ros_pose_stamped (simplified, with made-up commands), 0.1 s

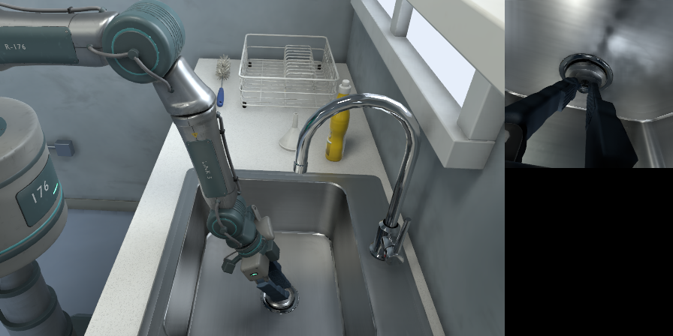R 688 -39 766, 51 -3 -86, 6 100 0, 19. Camera 632 -647 1554, -3 81 -59, 100 5 2
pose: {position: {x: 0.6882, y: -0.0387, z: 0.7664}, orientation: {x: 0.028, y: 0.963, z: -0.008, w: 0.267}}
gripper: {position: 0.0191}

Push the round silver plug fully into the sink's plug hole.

pose: {position: {x: 0.6873, y: -0.0381, z: 0.7556}, orientation: {x: 0.027, y: 0.964, z: -0.008, w: 0.264}}
gripper: {position: 0.0000}
